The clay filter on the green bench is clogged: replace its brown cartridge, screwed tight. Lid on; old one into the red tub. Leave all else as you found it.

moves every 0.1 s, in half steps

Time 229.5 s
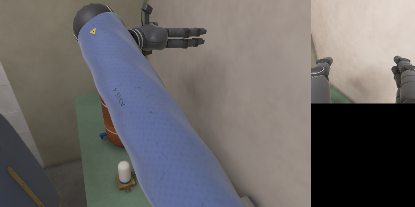C534 R516547424562507578578503437152t500408677i515590678m485590678e518560267

R497498503
B498503502
B494510508
B487519515
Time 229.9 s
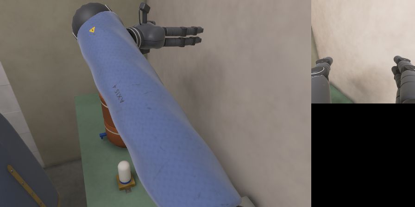C534 R512546429561507579579503439152t500408677i515590678m485590678e517560270

B481528522
B475536529
B470543535
B467548539
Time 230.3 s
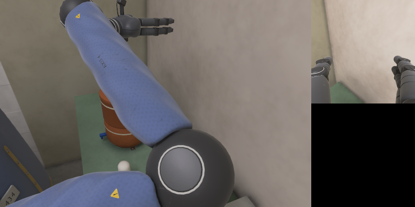C534 R489547459553507584584503447152t500408677i515590678m485590678e510560298

B464551541
B463552542
R498498499 B463552542
B465551541
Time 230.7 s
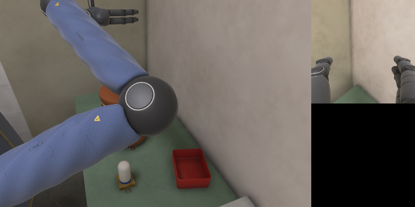C534 R453547495542507590591503458152t500408677i515590678m485590678e495560337

B468547538
B472541533
B476534528
B482526521
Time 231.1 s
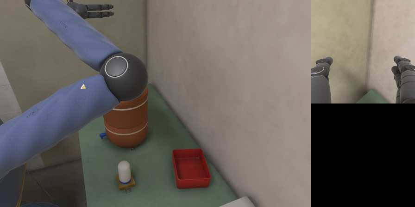C534 R424547519533507594594503466152t500408677i515590678m485590678e480560368

B489517513
B495507506
hold
hold
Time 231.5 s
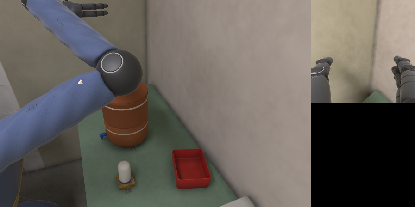C534 R419547522532507595595503468152t500408677i515590678m485590678e476561375

hold
hold
hold
hold
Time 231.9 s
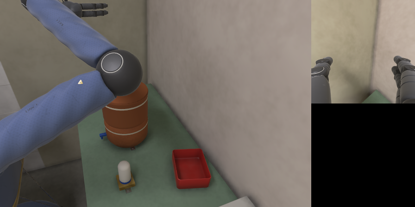C534 R419547522532507595595503468152t500408677i515590678m485590678e475560375

hold
R503506489495500503500t500507500i500493500m500493500
R512516476489502507500t500512500i500488500m500488500
R523524459482504509500t500511500i500489500m500489500e499468449
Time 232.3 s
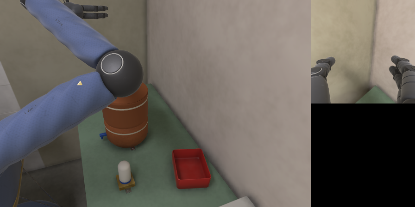C534 R421550518532513594594504467141t500417677i515581679m485581679e476560372

R532534446476506512500t500509499i500490499m500490499e490442422
R537538435471508516500t500507499i500489499m500489499e484428405
R540544432467508517500t500506500i500489500m500489500e477428401
R544544431467508517500t500506500i500488500m500488500e474436406
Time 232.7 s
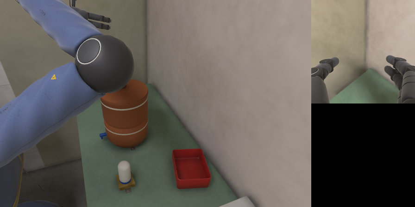C534 R431560503535535587592507461120t500426677i515568678m485568678e472545353

R545544433467510517500t500507500i500487500m500487500e471442412
R545544433467510517500t500508500i500488500m500488500e473452428
R542546431467512517500t500508500i500488500m500488500e471456435
R545546433467512515500t500508500i500488500m500488500e461450438
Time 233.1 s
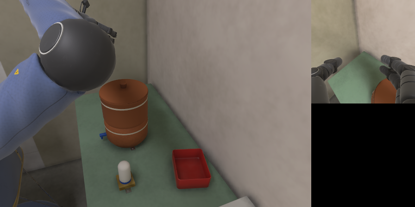C534 R441571487535558573587508451096t500435677i515554678m485554678e466534336

R543544433467512515500t500509500i500488500m500488500e457450445
R544544431466514513500t500510500i500488500m500488500e453450454
R544546431468516512500t500510500i500488500m500488500e461460469
R545546433468516512500t500510500i500495500m500495500e461460475
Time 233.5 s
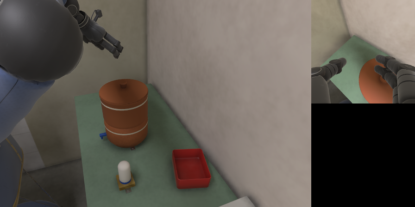C534 R452582471535577553581504441071t500446677i515540678m485540678e457523325

R545546435468514510500t500511500i500495500m500495500e464462487
R540542438469514508500t500512500e457460494
R537538443471514507500t500507500i500499500m500499500e464466503
R526528456479512505500t500507499i500493499m500493499e469472506
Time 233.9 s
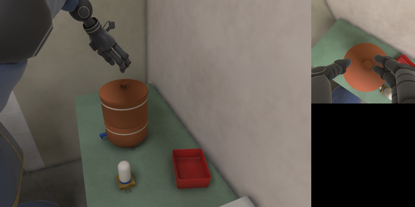C534 R461592457534589532574496433057t500458677i515537678m485537678e448515323

R518520473485508504500t500503500i500499500m500499500e468472504
R507508486t500508499i500494499m500494499e478482504
R500500498t500502500i500502500m500502500
hold
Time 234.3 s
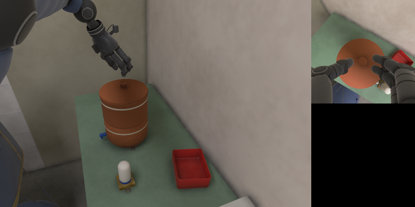C534 R463594454533590527573494431048t500463676i515534678m485534678e444511323

hold
hold
hold
R494496501
R493496504
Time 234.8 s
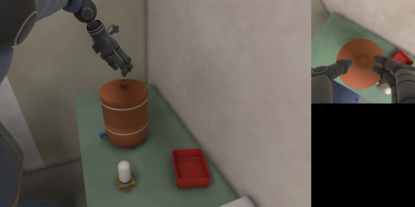C534 R463594454533590527572494431051t500462676i515536678m485536678e444511323

R495496503
hold
hold
R498512500
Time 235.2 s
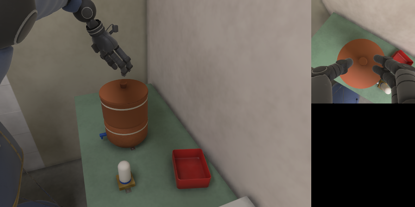C534 R463594455533590527572494431051t500462676i515536678m485536678e443511323

R498528500
R500544500
R502552500498502500500
R500546502
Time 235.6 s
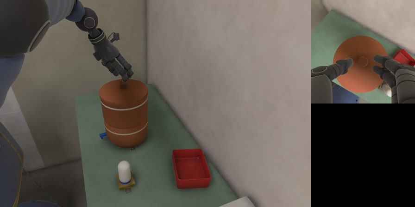C534 R463603454533591526572494431051t500462676i515536678m485536678e448514325

R499532502e513512503
R499526502e511510501
R499522502
R500512502
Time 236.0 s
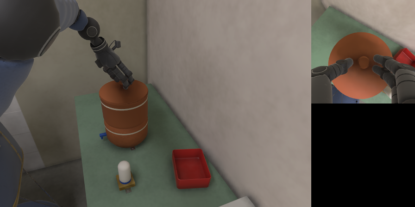C534 R464610455533591526572493431051t500462676i515536678m485536678e450516327

hold
hold
R496498501t500508500i500492500m500492500
Rt500511500i500489500m500489500
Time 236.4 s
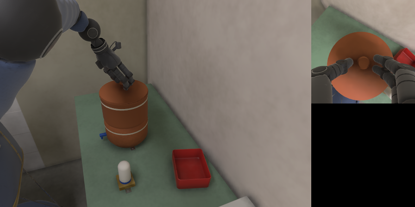C534 R464610455533591526572494431049t500464676i515535678m485535678e450516327

Rt500511500i500489500m500489500
Rt500511500i500489500m500489500
Rt500502500i500499500m500499500
Rt500511497i500492498m500492498
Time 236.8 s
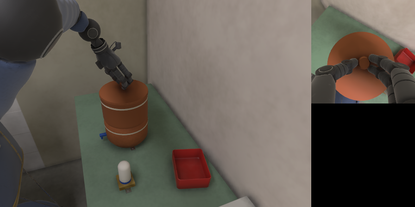C534 R464610455533591526572494431025t500476677i515524678m485523678e450516327

Rt500519492i500485495m500486495
Rt500525489i500480493m500482493
R498492500t500522489
R496482501t500520492i500483494m500485495
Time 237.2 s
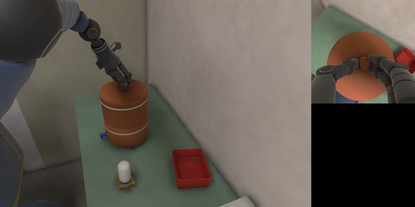C534 R464610455533591526572493431021t500478675i515522677m485521677e450516327

R496468501t500521492i500482494m500484495
R497456503t500523490i500480492m500481493
R496450501t500526488i500478491m500478491
R496456501t500527487i500476490m500477490
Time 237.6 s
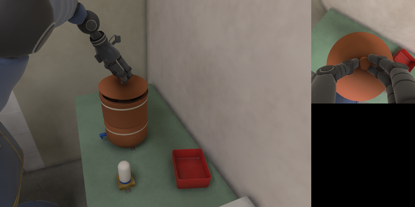C534 R464603455533591526572494431020t500479675i515522677m485521677e447514325

R498468500m500476490
hold
R496494501
hold
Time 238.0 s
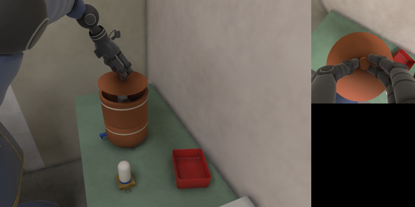C534 R464599455533591526572494431019t500479675i515521677m485521677e446513325

hold
R490494517500498498500
R482494536500494498500e497494528
R473494556500492498500e493492547
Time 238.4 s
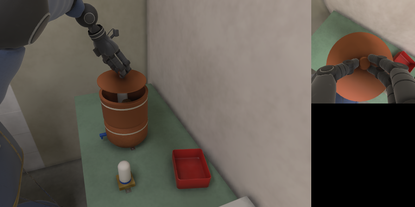C534 R462599460533591527574493433019t500479675i515521677m485521677e445512328

R465494573500490498500e491494562
R458494587500488498500e490494575
R455492592500486498500e487494580
R453492592500486498500e485496580
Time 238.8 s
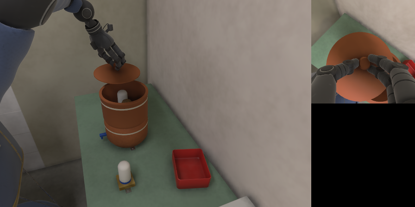C534 R453598479532591529580491440019t500479675i515521677m485521677e442510345

R453492592500486498500e482500581
R456492594500486498500e480500582
R456494594501486498500e479502580
R455502592501486496500e479506580
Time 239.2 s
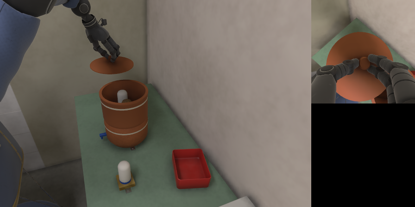C534 R443598500530590531585489449019t500479675i515521677m485521677e436509364

R456514588501486496500e481514579
R464536577501488498500e494522572
R472558561502492500500e506528563
R482580536502494500500
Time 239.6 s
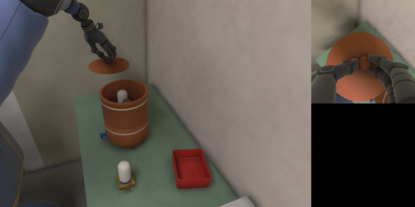C534 R436608516528590533589488456019t500479675i515521677m485521677e433513380

R489594515
R497598503
R498598499
R497598497
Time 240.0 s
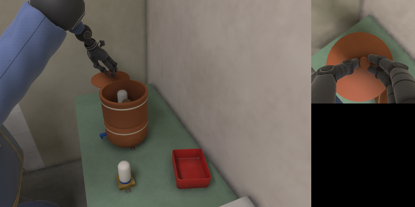C534 R436631517528590534589488456019t500479675i515521677m485521677e440522387

R498598499e528544530
R498598499e525546533
R498598499e527550534
R498598499500500500500e527552534
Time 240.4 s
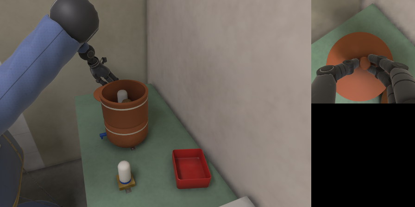C534 R436654517528590534589488456019t500479675i515521677m485521677e446532394

R498594499e525554535
R498582499e522550529
R498566499e517540525
R496546499e511530518
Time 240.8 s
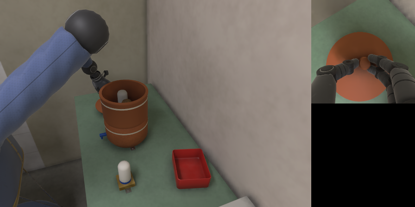C534 R436672517528590533589488456019t500479675i515521677m485521677e450542401

R498530499e509522512
R500520498e508518508
R500516498e506516507
R498510499e505512505
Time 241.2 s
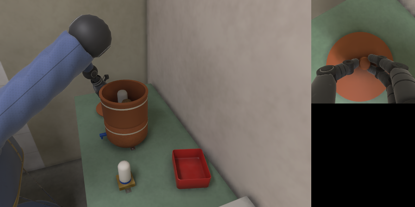C534 R436677517529590534589488456019t500479675i515521677m485521677e451546403

Rt500526488i500476490m500476490e503506503
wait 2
R498498500
Rt500520492i500481493m500481493
R500498500t500507498i500494498m500493498
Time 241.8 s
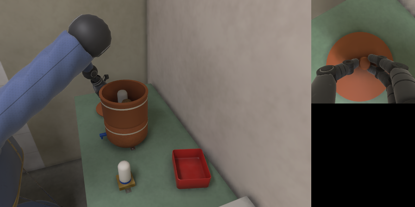C534 R436677517529590534589488456020t500479675i515521677m485521677e451546404

Rt500499500i500501500m500501500
Rt500498500i500502500m500502500
R498498500t500497500i500503500m500503500
Rt500497500i500504500m500504500
Rt500490500i500510500m500510500
Ri500510500m500511500
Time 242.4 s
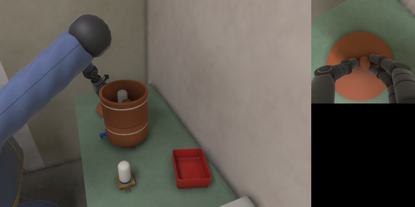C534 R436677517528590534589488456031t500473676i515527678m485527678e451546403

Rt500493501i500506500m500507500
Rt500497501m500502500
R498494499t500495500i500503500m500503500
R495480497t500496500
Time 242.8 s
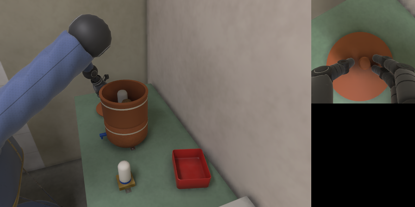C534 R436676517528590534589488456046t500466676i515534678m485534678e451545403

R495460495
R494434491503506503500
R495412487506514507500t500497500i500503500m500503500
R498402486511528512500
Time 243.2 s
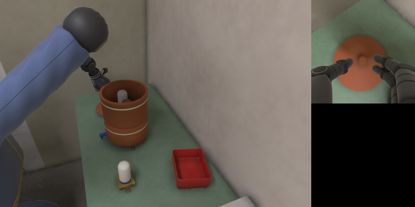C534 R435663515528590534587492452052t500462676i515536678m485537678e451539397

R503402489517540516500e506470445
R505402488520544520500e510474444
R505402488520544522500e513480445
R508404490520544522500
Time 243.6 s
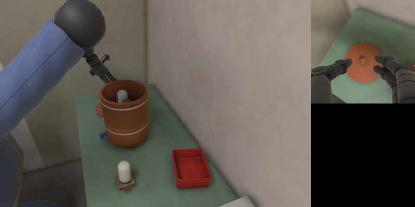C534 R436641512526588539567512427056t500460676i515538678m485539678e452532384

R508406490520544522500
R507408486518544522500
R508414482516544523500
R510422475514544523500e507488453
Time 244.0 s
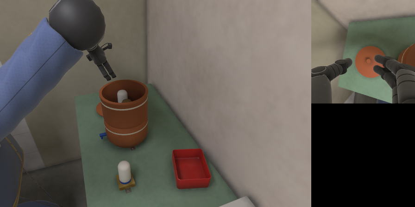C534 R439621509525587543535533412056t500460676i515538678m485539678e455529373

R513430470514544523500e508490452
R515438463512546524500e513496453
R518448458510546524500e515500453
R521460451508546523500e515502453
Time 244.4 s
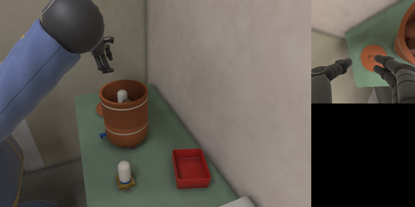C534 R442608500524587543496545411056t500460676i515538678m485539678e457527362

R523468445508546523500e516504450
R525476438506548523500e509498446
R528486431502548524500e493482440
R530494424500548523500e495486439
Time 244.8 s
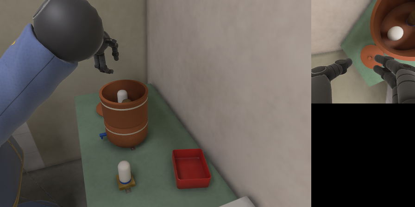C534 R449603486522589539456545422056t500460676i515538678m485539678e458526349

R533502419499548519500e494486437
R534510417499550519500e490484437
R534510415499550519500e492490438
R533510417496548517500e485484442
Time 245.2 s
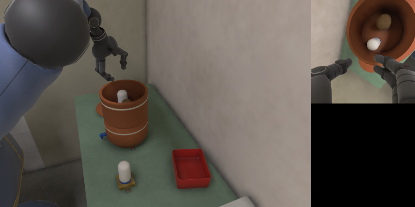C534 R457605467522593531424536445056t500460676i515538678m485539678e457523334

R531510426497544513500e485486450
R522508443496534509500e497498464
R515504461498522507500e505506478
R506502484497510503500
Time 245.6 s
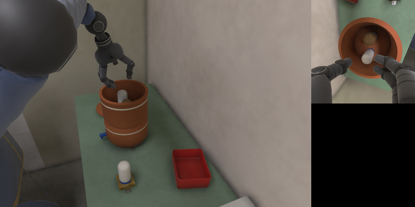C534 R463607454521595524410528467056t500460676i515538678m485539678e455521325

R499500496498504500500
hold
R498496500
hold
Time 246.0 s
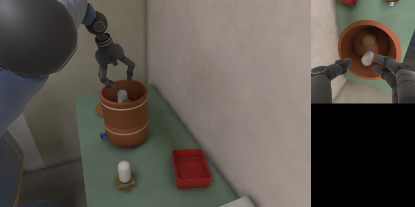C534 R463607453521595523409528469056t500460676i515538678m485539678e455521325

hold
hold
R498498500
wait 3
R498502500494502501500e492492510
R502504500489506505500e480478526
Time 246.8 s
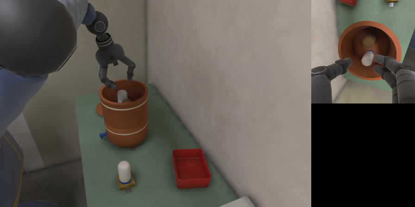C534 R463608453521595522409527469056t500460676i515538678m485539678e454520326

R502508500481510507500e466466546
R505512497475514508500e452456564
R505516495471518509500e438448580
R507514494469518510500e429448593
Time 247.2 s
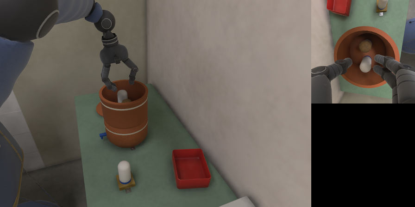C534 R465611451515599503404515475056t500460676i515538678m485539678e443511339

R509514494469518508500e432460604
R509518494469518506500e430470613
R508520492469518506500e438486621
R508518492466518505500e448502627
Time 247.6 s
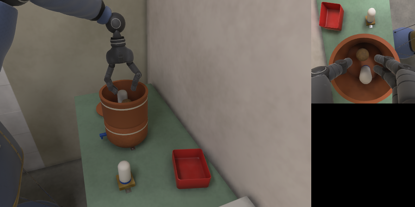C534 R467615449507597478401504486056t500460676i515538678m485539678e428504363

R509522494468518504500e445510634
R507528494469516502500e443518632
R503530495475512500500e449522614
R501532498482508501500e457520590
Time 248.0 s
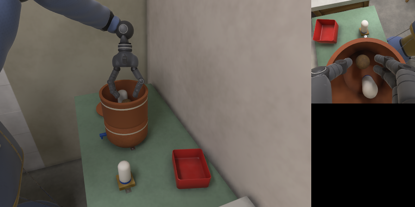C534 R469621447501590457400500498056t500460676i515538678m485539678e416507388

R501536498489504499500e479516555
R498540499e509516520
R498536499e525516502
R498530499e527514499
